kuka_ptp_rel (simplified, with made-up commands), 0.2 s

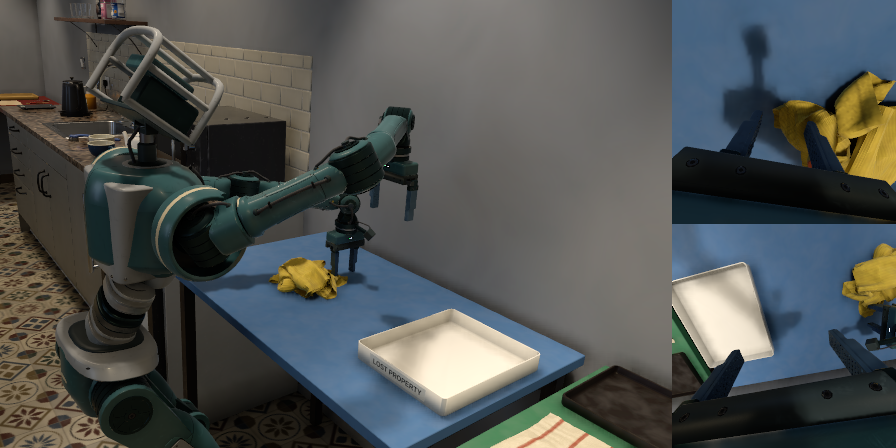R joints 124 34 -110 73 -64 98 -144, 527 -227 1116, 0 0 -100, 0 100 0, 110. L joints 82 -7 -89 21 -95 84 -62, 623 54 841, -1 2 -100, -100 0 1, 55. Torso joints 354. Base. Camera -413 -1198 1507, 59 74 -31, 79 -61 5

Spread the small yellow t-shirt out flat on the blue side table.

R: PTP_REL {A1 0.01, A2 -0.03, A3 0.00, A4 0.05, A5 0.00, A6 -0.01, A7 0.06}
L: PTP_REL {A1 -1.67, A2 -8.40, A3 4.56, A4 -17.41, A5 -3.93, A6 -2.32, A7 -8.96}
